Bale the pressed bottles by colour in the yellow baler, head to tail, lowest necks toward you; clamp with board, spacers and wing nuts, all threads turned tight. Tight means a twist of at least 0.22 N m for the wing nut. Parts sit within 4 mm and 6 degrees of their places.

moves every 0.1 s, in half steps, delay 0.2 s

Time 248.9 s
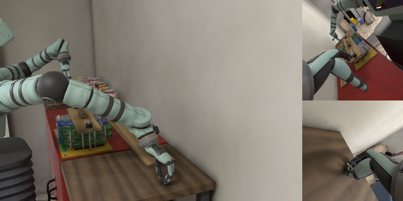C514 R508623480500600500571500429012t513527605i517552605m504551605e428546470 L392577643500600500455500589081t513510603i518411604m503411606e322566686

R496402500
R496390504500502500500t501510497i500494498
R483390513500512500500t501511497
R466396528498526500500
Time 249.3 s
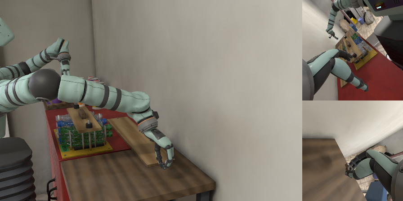C514 R508606480501600500570500429012t513527605i517552605m504551605e424543466 L391577643500600500455500589081t513510603i518411604m503411606e322566686

R441422551500544502500m500495498
R420454570500562502500
R410478579498572500500
R407492583498574502500e525466555
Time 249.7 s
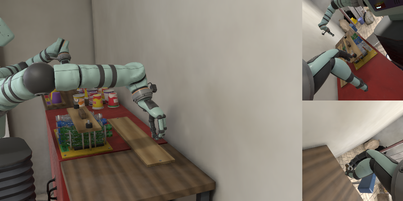C514 R496586490501600501544500410012t513527605i518552605m504551605e423538468 L391577643500600500455500589081t513510603i518411604m503411606e322566686

R407498583500574502500e525466559
R405498581500576502500e523472557
R405500581500576502500e521480555
R405500581500574502500e517484549
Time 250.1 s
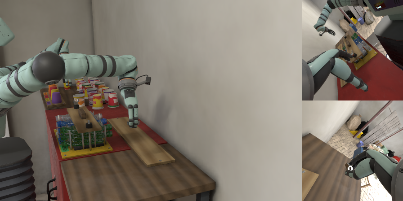C514 R476585508501600500490500401012t513527605i518552605m504551605e428531478 L391577643500600500455500589081t513510603i518411604m503411606e322566686

R406500579500574502500e516494539
R408498579500576502500e516504531
R408500579502576502500e521524519
R410502577502572502500
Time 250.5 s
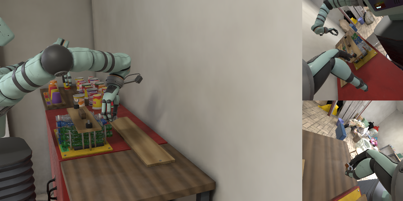C514 R459586524502600500444501417012t513527605i518552605m504551605e431530486 L391577643500600500455500589081t513510603i518411604m503411606e322566686

R420504566502562504500
R437510551502550504500
R462518530500532502500
R483522513500514502500
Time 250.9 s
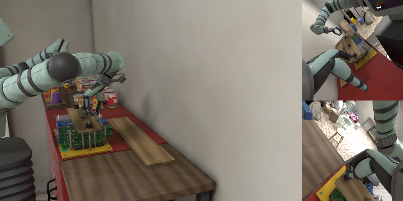C514 R441586540501600500411501454012t513527605i518552605m504551605e435538486 L391577643500600500455500589081t513510603i518411604m503411606e322566686

R492516504t501509497m500496498
Rt500508498i500496499
hold
R498498500502500500500m500497499
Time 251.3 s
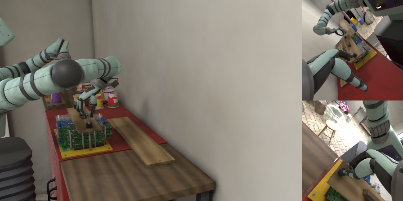C514 R438590543500600499407500463012t513527605i518552605m503551605e436540486 L391577643500600500455500589081t513510603i518411604m503411606e322566686

hold
hold
hold
hold
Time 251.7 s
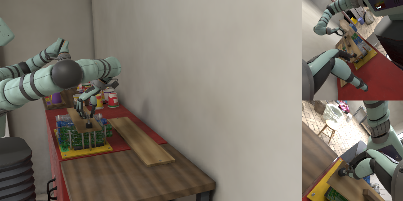C514 R438590543500600500407500463012t513527605i518552605m503551605e436540486 L391577643500600500455500589081t513510603i518411604m503411606e322566686

hold
R498498498
hold
R498498498
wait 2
R500502500
R500506502
R500508502
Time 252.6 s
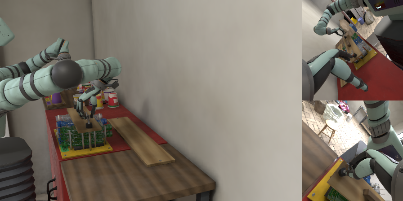C514 R438591543500600500407500463012t513527605i518552605m503551605e436540486 L391577643500600500455500589081t513510603i518411604m503411606e322566686

R498508500
hold
Rt502508498
hold
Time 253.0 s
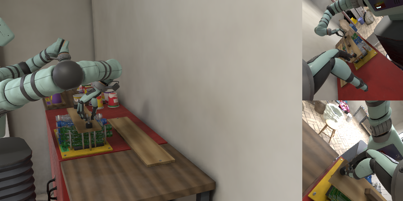C514 R438593543500600500407500463012t513527605i518552605m503551605e436541486 L391577643500600500455500589081t513510603i518411604m503411606e322566686

hold
R498502498
R498506498
hold
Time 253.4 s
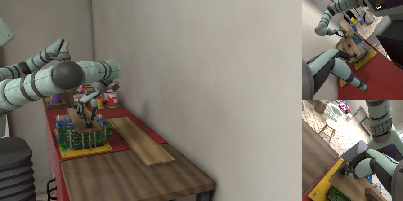C514 R438593543500600500407500463012t514527605i518552605m503551605e436541486 L391577643500600500455500589081t513510603i518411604m503411606e322566686

R498498500
hold
hold
Rt500504499i499497499m500498499 L504500492502502500500
Rt500499500i500500501m500499500 L513506483504504502500
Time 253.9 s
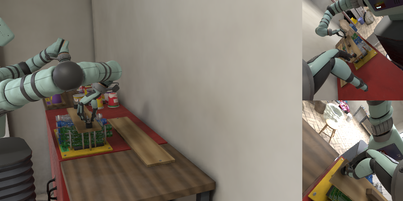C514 R438594543500600500407500463012t514527605i518552605m503551606e436542486 L391577643500600500455500589081t513510603i518411604m503411606e322566686

Ri500501500m500501500 L526512469508506504500
Rt500498500i500502500m500502500 L536518458512508505500
Rt500498500i500502499m500503500 L541520452512510505500
R498496498t500497500i500503500m500503500 L539518454512510503500
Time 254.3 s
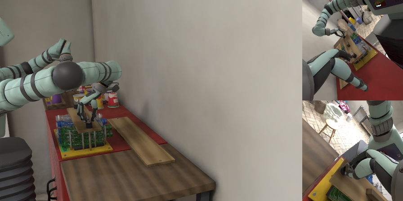C514 R438594543500600500407500463015t514526605i518553606m503552606e436542486 L397580637497600506460494591081t513510603i518411604m503411606e331566683

R498484498t500492500i500508500m500509500 L528514465510508503500
R500468500500502500500t499491500i500509500m500510500 L515508479
R510452507500510496500 L505500490
R527444512500518492500 L498498498500500498500
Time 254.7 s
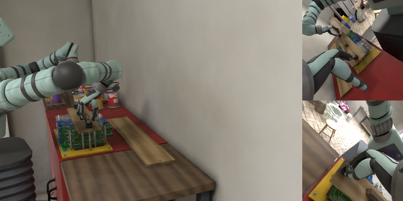C514 R439591543500600500407500463029t514519605i518560606m503560606e436541486 L404584630495599513465486593081t513510603i518411604m503411606e341565679

R553464517503532486500
R571490522503540482500
R559500517503534486500
R535500512503522490500
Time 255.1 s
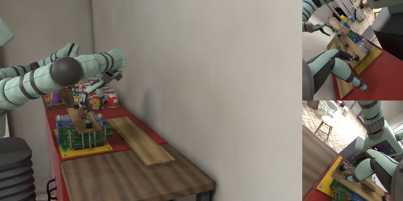C514 R448584546508600501402508481036t513515605i518564605m503564606e436539488 L404584630496599513465487593081t513510603i518411604m503411606e342566678

R514498505502510494500
hold
R498496500
hold
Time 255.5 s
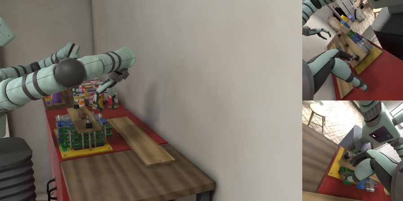C514 R456584548514599501401514495036t513515605i518564605m503564606e437540489 L404584630496599513465487593081t513510603i518411604m503411606e342566678

hold
hold
R496498500
Lt504498501i500498499m500499500
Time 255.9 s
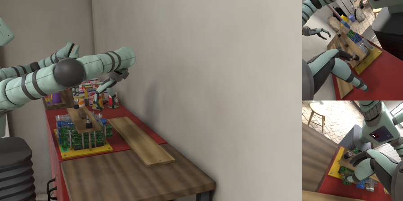C514 R456584548514599501401514495036t513515605i518564605m503564606e437540489 L404584630496599513465487593081t513510603i518411604m503411606e342566678

Lt526482501i501489495m500492499
Lt547456492i502479488m500484496
Lt546433475i504474482m500473489
Lt518423461i504478482m500469483
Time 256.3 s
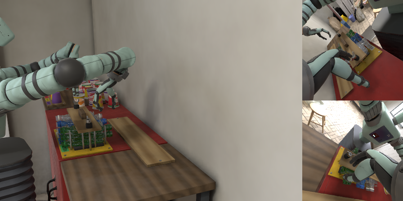C514 R456584548514599501401514495036t513515605i518564605m503564606e437540489 L404584630496599513465487593075t548486602i519397597m503400604e342566678

Lt490438465m500480487
Lm500490492
Lt485486494i500500499m500499499
Lt493500504i501507507m500517510
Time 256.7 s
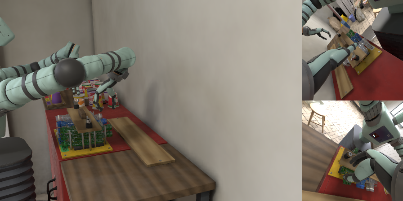C514 R456584548514599501401514495036t513515605i518564605m503564606e437540489 L404584630496599513465487593026t552416564i523380582m503375589e342566678

Lt493508511i501516514m501564514
Lt488514514i502521516m501588482
Lt481516511m501571454
Lt484513508m501533452
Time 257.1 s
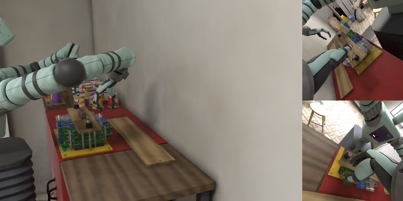C514 R456584548514599501401514495036t513515605i518564605m503564606e437540489 L404584630496599513465487593000t543421573i524393594m504433603e342566678

Lt490507502i500508504
Lm500500492
Lt500502500m500500497
Rt503501500i500503500 Lt500502500
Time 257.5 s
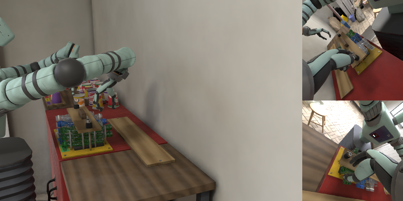C514 R456584548514599501401514495036t513515605i518564605m503564606e437540489 L404584630496599513465487593000t527433579i524407602m505466555e342566678

Rt524514498i500516499m500510502
Rt541532488i502534493m500531501
Rt541548473i504549479m500550491
Rt519556462i504541478m501550482
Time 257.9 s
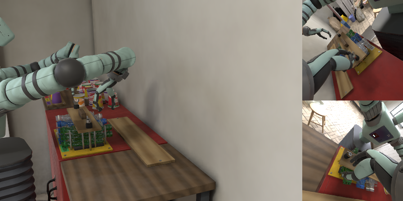C514 R456584548514599501401514495039t534526604i519579605m503575608e437540489 L404584630496599513465487593000t528434580i524408602m505466554e342566678

Rt495547466i502522485m501531483
Rt487529479i501507493m501514490
Rt490511492i500500499m500503497
Rt496498504i501494505m500479512
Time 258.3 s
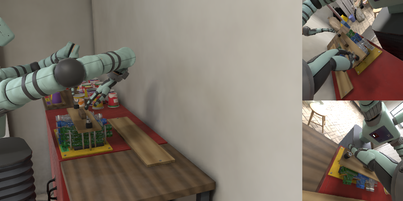C514 R456584548514599501401514495024t553583564i522617585m504623592e437540489 L404584630496599513465487593000t527435580i524408602m505466554e342566678

Rt494490511i502488510m500433510
Rt488485515i502478516m501413478
Rt482484511m501434451
Rt484488508
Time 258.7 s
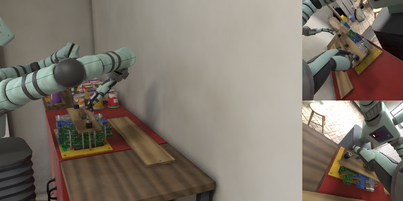C514 R456584548514599501401514495000t544578573i524606594m504562602e437540489 L404584630496599513465487593000t527435580i524408602m505466554e342566678

Rt491493503i500493503
Rt496498500m500500493
Rt499498501m500500497
R498506500t500499500 L496506500
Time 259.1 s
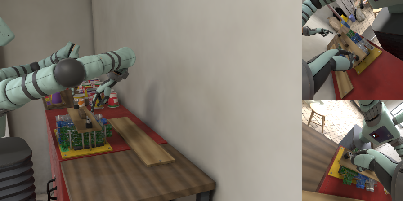C514 R456584548514599501401514495000t528567580i524593602m505534555e437540489 L404584630496599513465487593000t527435580i524408602m505466554e342566678

R498524502498502498500 L498522498502500500500e502524498
R500534502t499499500 L498532498e504530496
R500534502 L498534500
R496526494 L502526504
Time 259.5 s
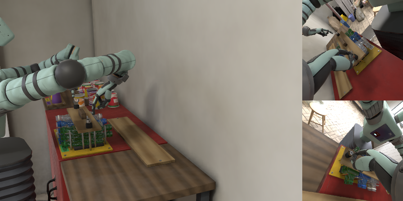C514 R456589548514599500401514496000t528566580i524592602m505534554e437542489 L404589629496599513465486593000t527435580i524408602m505466554e342569678

R495514480 L510514509
R490504471 L516506509
R481500473 L518500505500500500500
R475498481 L520498499
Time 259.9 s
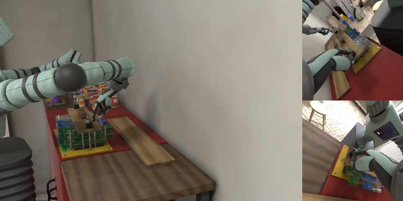C514 R455593544515599500401515496000t527565580i524592602m505534554e436543486 L407593631495599513465486593000t527435580i524408602m505466554e342572678

R468498492 L520496495
R466498502 L517496489
R469498512i501503499 L513498483i498498499
R477496521i500504499 L507498478
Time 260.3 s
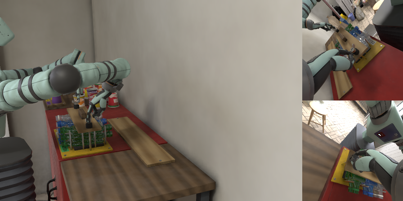C514 R450594543515599500401515496000t527565580i524589603m505534554e435543482 L411593630495599513466486593000t527435580i525409603m505466554e346572675

R484496529i499505498 L501496476
R496496534 L495496478i499496498
R508496530i498503499 L489498479
R519498523i497501500 L485498481i500496498
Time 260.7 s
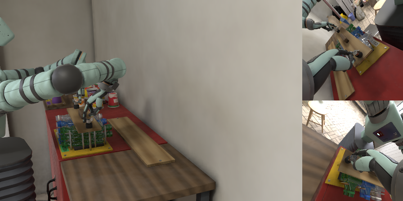C514 R447594548515599500401514495000t527565580i526594601m505534554e436544485 L412593625495599513465486593000t527435580i523410603m505466554e349572674

R525498513 L481498485i501497499
R528498502 L477498489
R527498491 L474496495
R521496481i499496502 L474496503i502499500
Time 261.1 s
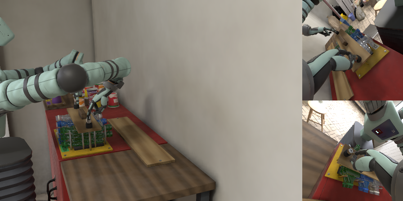C514 R452594551514599500401514496000t527565580i524597600m505534554e438544490 L409594622495599513465486593000t527435580i522407601m505466554e348572674

R512496473 L475498509i503499500
R502498470i501495502 L477498513i503501500
R492498470i501495502 L481498517i503502501
R479498475 L489498523i503503501
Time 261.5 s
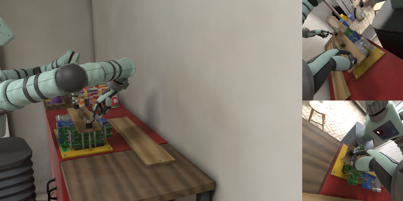C514 R456594545514599500401514496000t527565580i521593602m505534554e437544487 L404593624495599513465486593000t527435580i524404600m505466554e343572677

R471498482i502498501 L497498524i502503501
R468498492i503499500 L501498524i501504502
R466498504i503499500 L507498522i499505502
R469496514e502494508 L513498519
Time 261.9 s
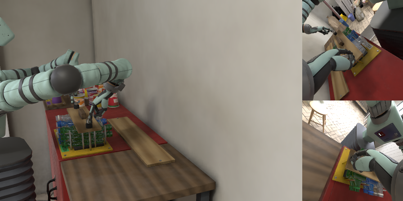C514 R450594542515599500401515496000t527565580i523587604m505534554e435544482 L404593629495599513465486593000t527435580i527404600m505466554e341572678

R477496525i502502499 L517498515i498506502
R486496533i500504499 L520498509i498505502
R498496536i500505498 L522498503
R512496533i497505498 L520498497i497502501
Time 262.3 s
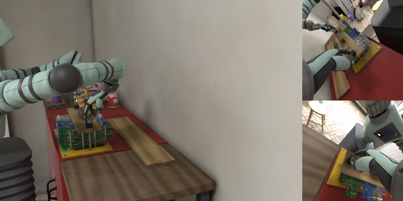C514 R447594546515599500401515495000t527565580i528589603m505534554e436543484 L408593631495599513466486593000t527435580i527409602m505466554e343572677

R521498525i496504499 L519498489
R525498513 L515498483i497499500
R530498500i497500500 L509498476i497498500
R529498488i497497501 L501496474e515508489
